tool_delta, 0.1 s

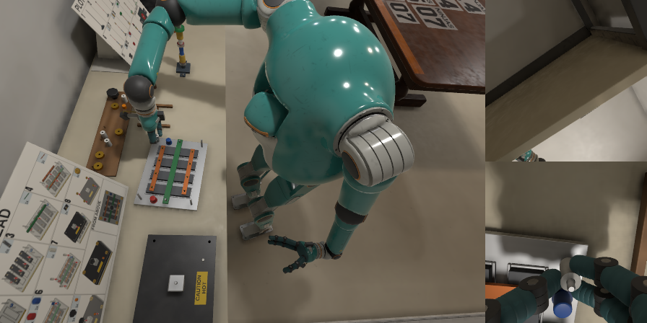R -219 734 499, 0 100 5, -12 -5 99, 5, tips 0 -11 145, 12 11 146, -12 11 147. L 246 934 147, -98 -14 -11, 17 -58 -79, 126, tips 0 75 145, 12 -74 147, -12 -74 147. Base. Camera 1544, 10 86 49, 99 -12 0

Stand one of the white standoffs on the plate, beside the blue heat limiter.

R500500508500500500495t500507497i500494498m500495498 B500500500
